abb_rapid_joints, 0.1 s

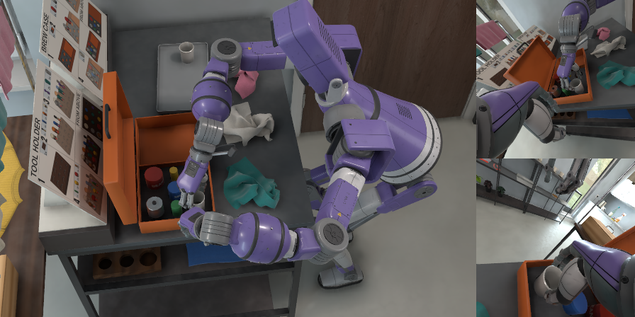R joints 133 4 -90 85 -105 60 -145, 544 180 864, 1 -1 -100, 64 77 0, 45, tips 15 16 124, 24 76 125, 6 76 126, -10 43 56. L joints 139 68 -75 74 116 -92 -47, 538 374 982, 0 0 -100, -50 87 0, 32, tips 15 -23 124, 21 -70 126, 4 -70 125, -12 -70 122. Torso joints 249. Base. Camera 523 1233 2507, -6 -58 -81, -99 12 -2
T_ROB_R: MoveAbsJ [133.1,4.4,-89.8,84.5,-105.0,60.1,-144.7], vmax, fine, tool0;
T_ROB_R: g_MoveTo 44.9;
T_ROB_R: Set_thumb [15.0,15.7,124.0];
T_ROB_R: Set_index [23.7,75.6,125.5];
T_ROB_R: Set_middle [6.4,75.6,125.6];
T_ROB_R: Set_ring [-10.1,42.6,56.2];
T_ROB_L: MoveAbsJ [138.6,67.6,-75.0,73.9,115.9,-91.9,-46.5], vmax, fine, tool0;
T_ROB_L: g_MoveTo 31.6;
T_ROB_L: Set_thumb [15.3,-23.4,124.3];
T_ROB_L: Set_index [21.3,-70.0,125.8];
T_ROB_L: Set_middle [3.8,-70.0,125.3];
T_ROB_L: Set_ring [-12.1,-70.3,121.7];
Set_torso [248.9];
Set_base [0.0,0.0,0.0];

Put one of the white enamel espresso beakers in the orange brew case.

T_ROB_R: MoveAbsJ [132.3,4.4,-90.4,84.7,-106.0,59.4,-144.3], vmax, fine, tool0;
T_ROB_R: g_MoveTo 30.2;
T_ROB_R: Set_thumb [16.1,28.1,122.5];
T_ROB_R: Set_index [22.9,69.6,124.7];
T_ROB_R: Set_middle [6.2,68.6,123.5];
T_ROB_R: Set_ring [-10.1,42.2,56.4];
T_ROB_L: g_MoveTo 31.5;
T_ROB_L: Set_thumb [15.2,-23.6,124.3];
T_ROB_L: Set_middle [3.8,-69.8,124.9];
T_ROB_L: Set_ring [-12.5,-71.0,121.7];
